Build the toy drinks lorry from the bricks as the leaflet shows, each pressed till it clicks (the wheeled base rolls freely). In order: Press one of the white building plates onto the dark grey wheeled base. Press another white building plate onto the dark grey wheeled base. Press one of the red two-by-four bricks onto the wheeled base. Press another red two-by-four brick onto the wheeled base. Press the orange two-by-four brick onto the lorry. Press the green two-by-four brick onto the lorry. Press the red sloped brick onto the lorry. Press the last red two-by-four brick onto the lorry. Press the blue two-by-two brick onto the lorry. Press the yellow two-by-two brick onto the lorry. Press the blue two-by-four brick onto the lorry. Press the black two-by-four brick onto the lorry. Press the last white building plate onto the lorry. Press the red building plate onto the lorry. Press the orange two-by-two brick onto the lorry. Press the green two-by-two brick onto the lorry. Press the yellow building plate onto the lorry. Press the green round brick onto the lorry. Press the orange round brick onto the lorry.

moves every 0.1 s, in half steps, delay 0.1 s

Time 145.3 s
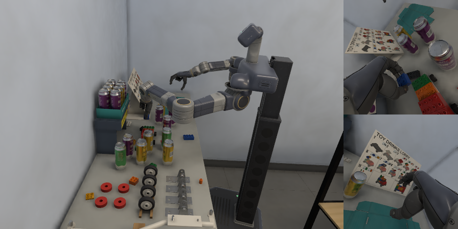C524 R516631665464593510410463524073t515502624i524591625m507591626r490541566l478539559e624591697 L472655577486599500495500400025t516474624i522433625m504434625r490457556l478458551e518604487

L502530502e499516506
Le500500500
L502498498
Lt502464485m501519491
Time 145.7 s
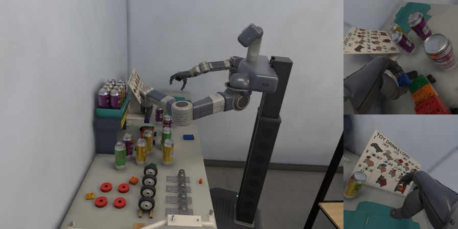C524 R516631665464593510410463524073t515502624i524591625m507591626r490541566l478539559e624591697 L472659577485599501494500400025t516474624i522433625m504434625r490457556l478458551e518605487

L502500496
L500510484500502500500
L500520474500506500500
L500522480
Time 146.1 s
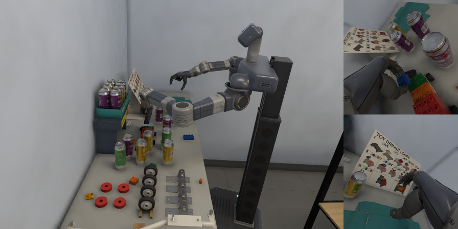C524 R516631665464593510410463524073t515502624i524591625m507591626r490541566l478539559e624591697 L472661574485599501492500400025t515474624i523433625m506434625r490457556l478458551e519607486

L501518492
L502512498
hold
hold
